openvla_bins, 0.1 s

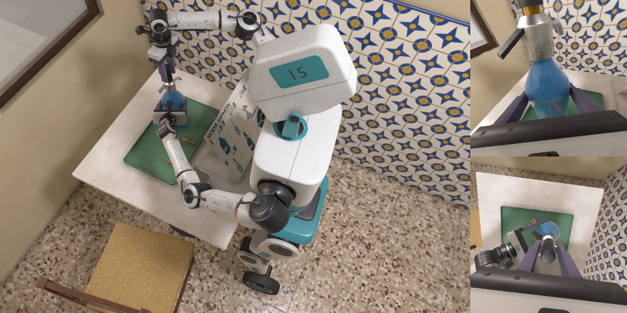R -263 -323 1424, -3 50 86, 46 -76 46, 44. L -270 -236 1581, -3 -53 84, 100 0 4, 96. Base. Camera 1403, 4 -50 -87

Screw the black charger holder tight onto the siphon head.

128 128 128 130 108 92 88 128 128 128 128 128 128 174 128 128 128
